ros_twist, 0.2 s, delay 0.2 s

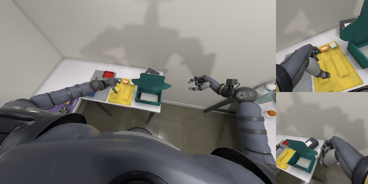R 471 -239 289, -2 71 -71, 100 3 0, 18, tips 15 24 124, 16 70 125, 6 44 75, -10 40 66, -22 39 60. L 457 260 106, 3 -32 -95, -100 -8 0, 56, tips 15 2 124, 15 -95 125, 6 -44 74, -10 -40 66, -22 -39 59. Base. Head 12 62. Camera 112 14 767, 45 10 -89, 21 -98 0

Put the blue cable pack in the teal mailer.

right_twist: {linear: {x: 0.000, y: 0.000, z: 0.000}, angular: {x: 0.00, y: 0.00, z: 0.00}}
right_gripper: {position: 0.017}
right_thumb: {thumb_x: 0.000, thumb_y: 0.000, thumb_z: 0.000}
right_index: {index_x: 0.000, index_y: 0.000, index_z: 0.000}
right_middle: {middle_x: 0.000, middle_y: 0.000, middle_z: 0.000}
right_ring: {ring_x: 0.000, ring_y: 0.000, ring_z: 0.000}
right_little: {little_x: 0.000, little_y: 0.000, little_z: 0.000}
left_twist: {linear: {x: 0.199, y: 0.070, z: -0.058}, angular: {x: 0.02, y: 0.00, z: 0.03}}
left_gripper: {position: 0.056}
left_thumb: {thumb_x: 0.000, thumb_y: 0.000, thumb_z: 0.000}
left_index: {index_x: 0.000, index_y: 0.000, index_z: 0.000}
left_middle: {middle_x: 0.000, middle_y: 0.000, middle_z: 0.000}
left_ring: {ring_x: 0.000, ring_y: 0.000, ring_z: 0.000}
left_little: {little_x: 0.000, little_y: 0.000, little_z: 0.000}
cmd_vel: {linear: {x: 0.000, y: 0.000}, angular: {z: 0.00}}
head: {pan: 0.00, tilt: 0.00}
